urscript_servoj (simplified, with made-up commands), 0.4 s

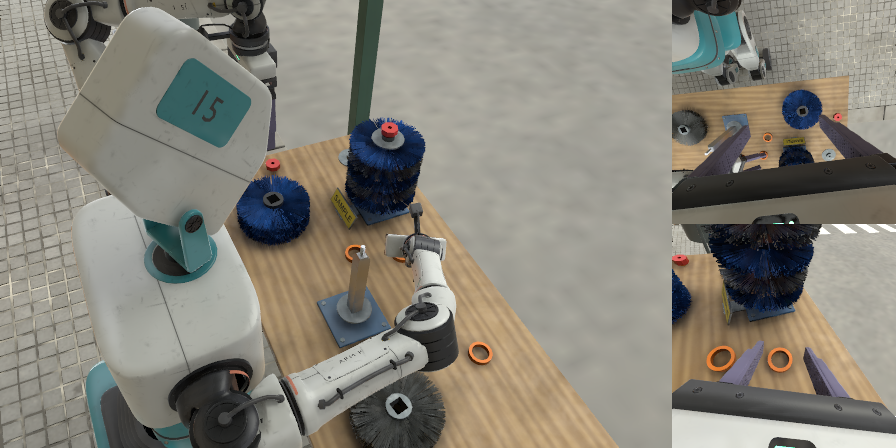R joints 92 0 -122 63 -65 18 -9, 613 148 56, 35 61 -71, 87 -50 0, 74. L joints 6 133 25 109 -38 99 -149, 304 319 391, 0 0 -100, 0 100 0, 128. Torso joints 324. Base. Camera 15 -522 1078, 34 58 -74, 89 -45 6
right: servoj([1.6070, 0.0082, -2.1289, 1.0911, -1.1281, 0.3208, -0.1580])
right: rq_move(107)
left: servoj([0.0979, 2.3236, 0.4437, 1.9024, -0.6710, 1.7279, -2.5930])
left: rq_move(0)
set_torso([0.324])
set_base([0.000, 0.000, 0.0000])

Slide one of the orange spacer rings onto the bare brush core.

right: servoj([1.5864, -0.0640, -2.2556, 1.0593, -1.1669, 0.2114, -0.0037])
